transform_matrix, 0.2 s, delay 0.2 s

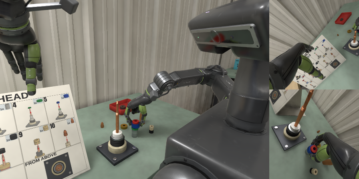R 414 -113 76, 0 0 -100, 88 48 0, 31, tips 14 23 125, 24 68 126, 6 69 125, -10 43 56, -22 42 51. L 411 245 318, 2 0 -100, -94 34 -1, 96, tips 15 12 123, 21 -106 124, 4 -106 125, -13 -107 122, -28 -104 102. Base. Camera -25 335 429, 68 -67 -30, -70 -72 3
right matrix: -0.479 0.878 0.000 0.414 0.878 0.479 0.001 -0.113 0.001 0.001 -1.000 0.076; gripper: 0.031; thumb: 0.014 0.023 0.125; index: 0.024 0.068 0.126; middle: 0.006 0.069 0.125; ring: -0.010 0.043 0.056; little: -0.022 0.042 0.051
left matrix: -0.335 -0.942 0.016 0.411 -0.942 0.335 0.002 0.245 -0.007 -0.015 -1.000 0.318; gripper: 0.096; thumb: 0.015 0.012 0.123; index: 0.021 -0.106 0.124; middle: 0.004 -0.106 0.125; ring: -0.013 -0.107 0.122; little: -0.028 -0.104 0.102
base: 0.000 0.000 0.000

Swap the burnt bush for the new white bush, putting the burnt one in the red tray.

right matrix: -0.407 0.914 -0.001 0.422 0.914 0.407 0.001 -0.118 0.002 0.000 -1.000 0.076; gripper: 0.016; thumb: 0.016 0.031 0.123; index: 0.023 0.063 0.124; middle: 0.006 0.067 0.124; little: -0.021 0.042 0.051
left matrix: -0.335 -0.942 0.017 0.411 -0.942 0.335 0.002 0.245 -0.007 -0.016 -1.000 0.318
